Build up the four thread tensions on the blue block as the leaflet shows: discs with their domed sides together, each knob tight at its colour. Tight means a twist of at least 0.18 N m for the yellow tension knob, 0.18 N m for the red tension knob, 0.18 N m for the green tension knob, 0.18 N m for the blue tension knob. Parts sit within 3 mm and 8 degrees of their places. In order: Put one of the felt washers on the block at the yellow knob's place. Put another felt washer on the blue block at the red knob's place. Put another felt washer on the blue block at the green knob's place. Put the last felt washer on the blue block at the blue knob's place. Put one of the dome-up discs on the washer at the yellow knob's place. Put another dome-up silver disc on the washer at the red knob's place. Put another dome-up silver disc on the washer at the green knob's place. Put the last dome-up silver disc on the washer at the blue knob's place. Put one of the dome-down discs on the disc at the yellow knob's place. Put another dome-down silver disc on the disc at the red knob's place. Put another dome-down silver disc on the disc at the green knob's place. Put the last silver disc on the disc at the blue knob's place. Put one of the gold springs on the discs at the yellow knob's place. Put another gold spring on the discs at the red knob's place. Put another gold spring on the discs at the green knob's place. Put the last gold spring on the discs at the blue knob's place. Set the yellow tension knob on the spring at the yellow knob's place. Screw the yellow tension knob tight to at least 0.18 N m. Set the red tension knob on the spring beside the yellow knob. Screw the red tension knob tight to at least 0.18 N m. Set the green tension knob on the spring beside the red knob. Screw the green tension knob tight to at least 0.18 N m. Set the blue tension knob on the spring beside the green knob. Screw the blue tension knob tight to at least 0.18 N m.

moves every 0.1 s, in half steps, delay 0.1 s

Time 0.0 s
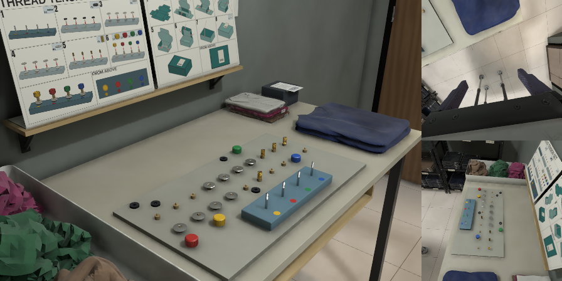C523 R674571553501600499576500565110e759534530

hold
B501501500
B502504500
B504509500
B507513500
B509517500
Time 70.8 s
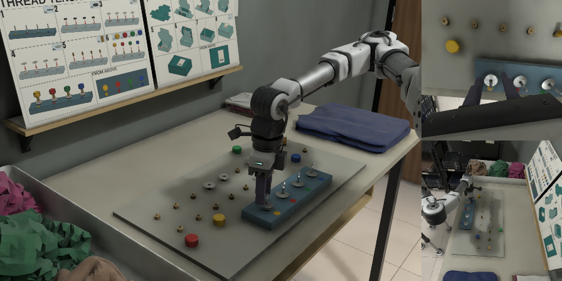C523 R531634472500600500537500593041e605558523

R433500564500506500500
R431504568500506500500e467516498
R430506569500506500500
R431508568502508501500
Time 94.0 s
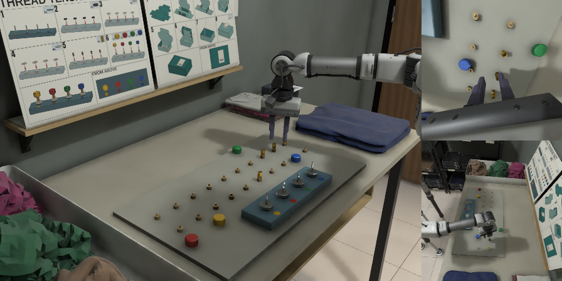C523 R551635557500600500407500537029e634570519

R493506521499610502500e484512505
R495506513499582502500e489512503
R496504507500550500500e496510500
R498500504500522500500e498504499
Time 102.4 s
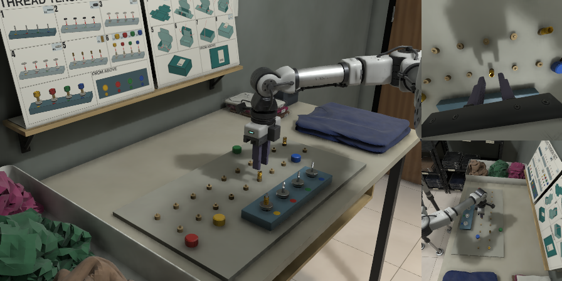C523 R535636514500600500559500581029e625569522

hold
hold
R500510500
R501522498
R499530497
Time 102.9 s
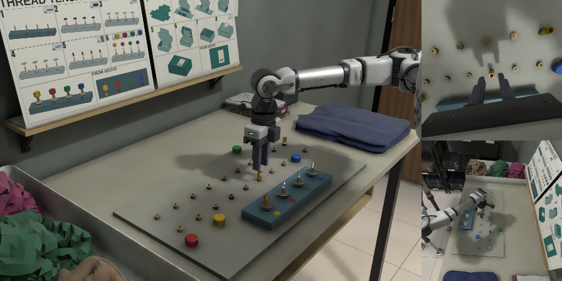C523 R535637514500600500559500581029e625569522

R498530499
R500522500e503518499
R500514500500500500480
R500506500
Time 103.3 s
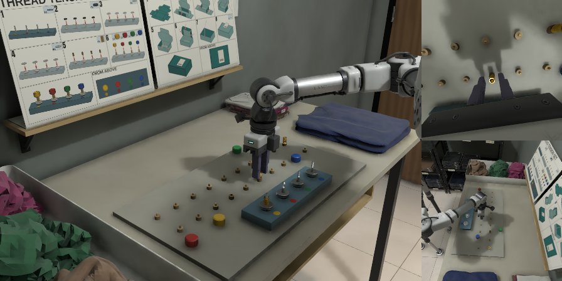C523 R535643513500600500559500581029e624572522

R500504500
hold
hold
hold
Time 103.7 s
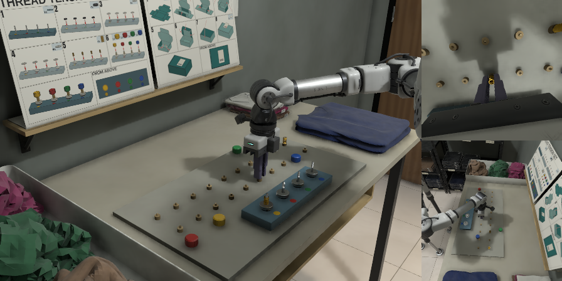C523 R535644513500600500559500581011e624573522

hold
R500500500500500500497
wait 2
R500486500500498500500
R502470496500494500500
R508452481500490500500
R514444460500486500500
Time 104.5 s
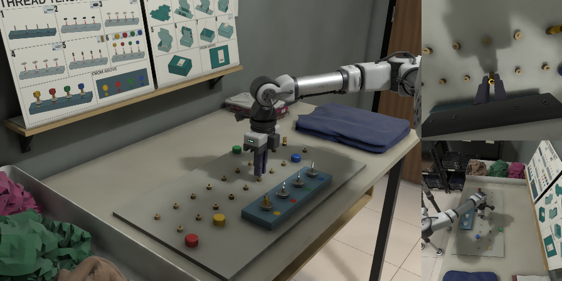C523 R535639513500600500557500582011e625570522

R521448439500484500500
R527458422500484500500
R531470415500486500500
R529480418500486500500e505496498
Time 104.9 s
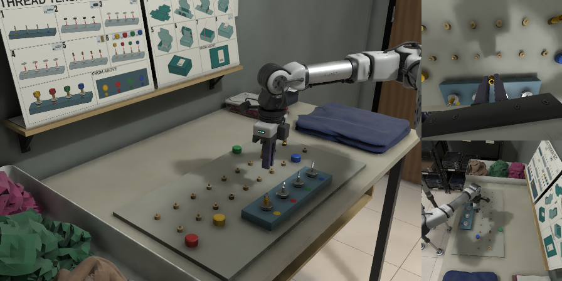C523 R540629498500600500547500588011e628564521

R526490428498484499500
R521496443498484499500
R513502462498488499500
R508506477
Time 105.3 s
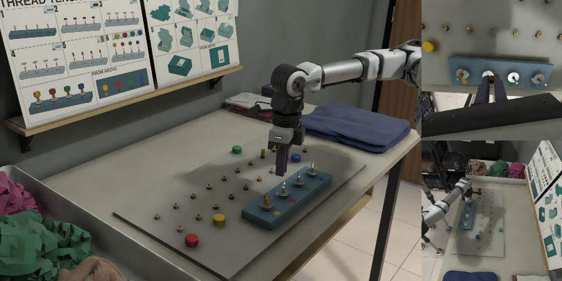C523 R545627485500600500538500593011e628564521

R504506488500498500500
hold
hold
hold
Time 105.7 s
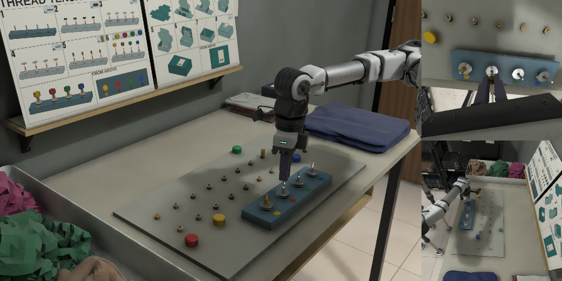C523 R546627482500600500535500594011e628565521

R499504502
R499508502
R500512500
R500518500
R500524500
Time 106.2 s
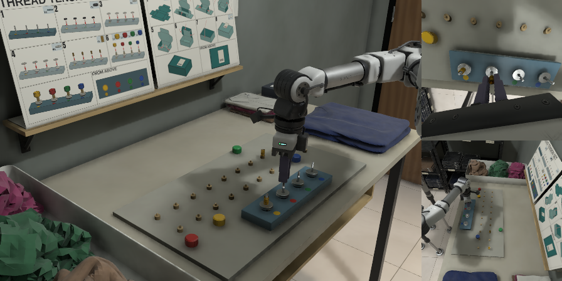C523 R546629482500600500535500594011e628565521

R500528500
R500524500
R500518500500500500510
R500512500
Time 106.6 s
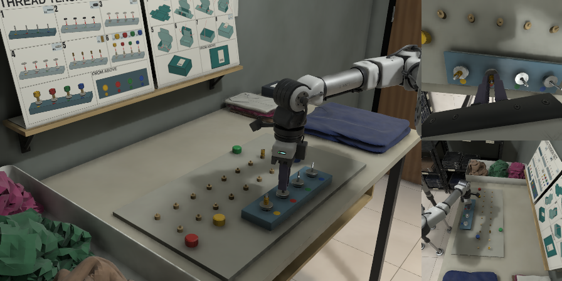C523 R546634482500600500535500594011e628568521

R500506500
hold
hold
hold
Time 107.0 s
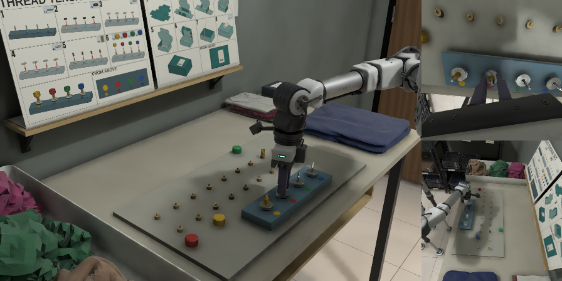C523 R546636482500600500535500594021e628569521

hold
R500494500500520500500
R500486500500546500500
R501476503500574500500
R500468509500598500508
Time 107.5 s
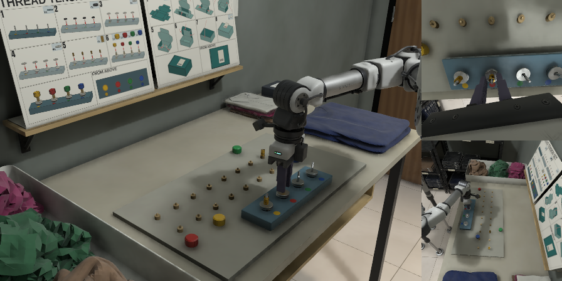C523 R546634482500600500556500583021e628568521

R498466521497610501500e513498498
R495468536499612502500e517500498
R496476550500610500500
R494484558500610500500
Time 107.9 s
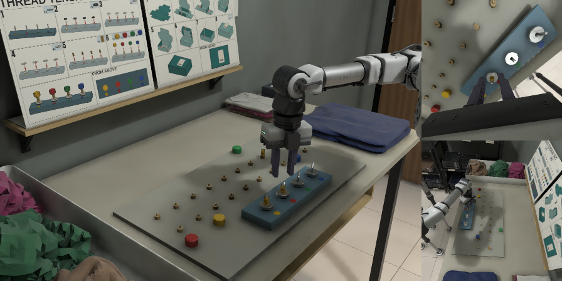C523 R545627488500600500599500517029e630567521

R494492563499612502500
R495496565499610502500
R495500565500610500500
R496504563500610500500e505504498
